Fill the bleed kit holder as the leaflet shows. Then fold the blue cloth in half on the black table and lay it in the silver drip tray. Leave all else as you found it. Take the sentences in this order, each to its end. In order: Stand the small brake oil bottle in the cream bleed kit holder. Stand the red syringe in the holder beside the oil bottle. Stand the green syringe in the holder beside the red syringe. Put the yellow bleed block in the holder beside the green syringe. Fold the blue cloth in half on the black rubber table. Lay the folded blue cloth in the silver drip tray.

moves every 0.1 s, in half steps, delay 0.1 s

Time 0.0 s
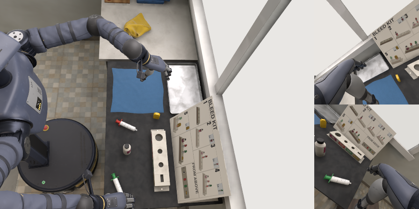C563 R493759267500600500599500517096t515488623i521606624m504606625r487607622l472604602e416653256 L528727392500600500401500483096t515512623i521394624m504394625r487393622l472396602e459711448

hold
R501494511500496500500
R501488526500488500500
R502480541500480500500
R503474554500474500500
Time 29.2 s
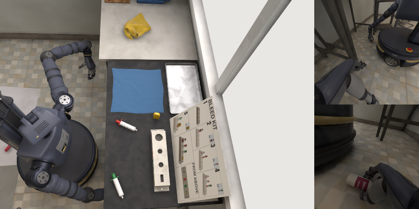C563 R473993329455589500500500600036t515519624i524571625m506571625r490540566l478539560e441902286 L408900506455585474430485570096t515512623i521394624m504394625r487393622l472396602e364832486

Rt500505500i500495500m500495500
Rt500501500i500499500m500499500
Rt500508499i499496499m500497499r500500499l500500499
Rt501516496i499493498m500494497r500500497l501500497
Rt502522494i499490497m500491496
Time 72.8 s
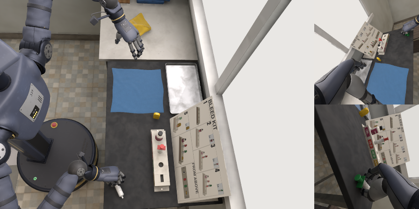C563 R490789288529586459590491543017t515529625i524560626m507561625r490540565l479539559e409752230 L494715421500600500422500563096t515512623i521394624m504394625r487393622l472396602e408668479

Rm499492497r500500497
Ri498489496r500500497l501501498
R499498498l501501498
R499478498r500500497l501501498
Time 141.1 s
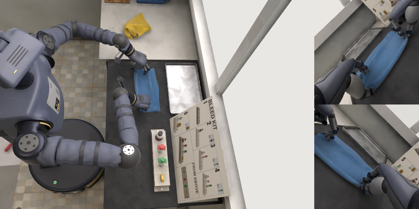C563 R516788387505600501596495527000t516538626i525549625m508550627r490543556l478542551e502721302 L511787442505600499403506525044t515483624i524423625m506424625r490460566l479461559e417760486

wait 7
L492504502500498500500
L478512506500496500500
R500500500 L476516505501496502500
L486518502
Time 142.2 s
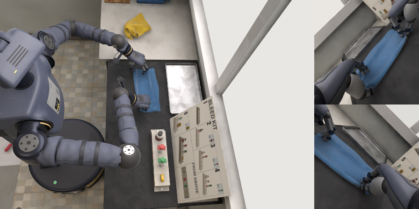C563 R516788387505600501596495527000t516538626i525549625m508550627r490543556l478542551e502721302 L508788442505600499403505523044t515483624i524423625m506424625r490460566l479461559e414759487

L496518500
L500516500
hold
L500512500
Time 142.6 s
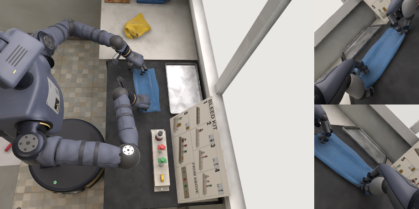C563 R516788387505600502596495527000t516538626i525549625m508550627r490543556l478542551e502721302 L507790443505600499403505522044t515483624i524423625m506424625r490460566l479461559e413759487

L502508499
L506508499
L508506498499500498500
L508506498
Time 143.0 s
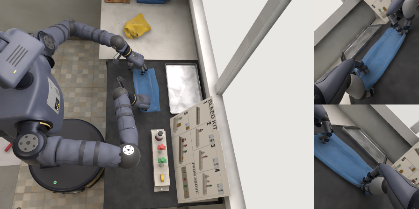C563 R516788387505600501596495527000t516538626i525549625m508550627r490543556l478542551e502721302 L508790442504600499403504522046t515485624i524423625m506424625r490460566l479461559e413760487

L510506498t501497500
L512506497i500501500m500501500
L512504497t501489499i499504499m500504499r500500499
Lt501481498i499507499m500507499r500500497l500500497
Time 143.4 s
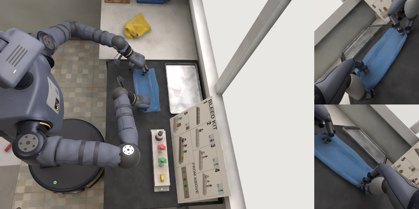C563 R516788387505600501596495527000t516538626i525549625m508550627r490543556l478542551e502721302 L509790442504600499403504522050t515489625i524424625m506424625r490460566l479461559e415760486

Lt501479497i499508499m500508498
Lt501487498r500500497l501500497
Lt500495499i500504500m500503500r500500497l501499498
Lt500502501l501499498
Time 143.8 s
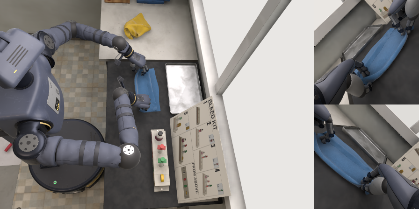C563 R516788387505600501596495527000t516538626i525549625m508550627r490543556l478542551e502721302 L510790442505600499403505522022t516469622i523432624m506432623r490460563l479461556e415761486

L500502500t500499500i500504500m500503500r500500497l500500498
Lt500492498i500507499m500506499l500500498
Lt501490498i500507499m500507499r500499497l500500498
Lt501490498i500506499m500506499l500499498
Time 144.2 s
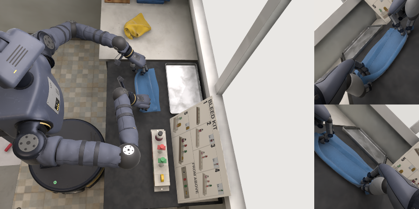C563 R516788387505600501596495527000t516538626i525549625m508550627r490543556l478542551e502721302 L510790442505600499403505522014t516466622i523436624m506437623r490460559l479460554e415761486

Lt500493498i500506499m500505499r500499498
L500504500t500495499i499506499m500504499r500499498l500499499
Lt500495499m500504500l500499499
Li499504499r500499499
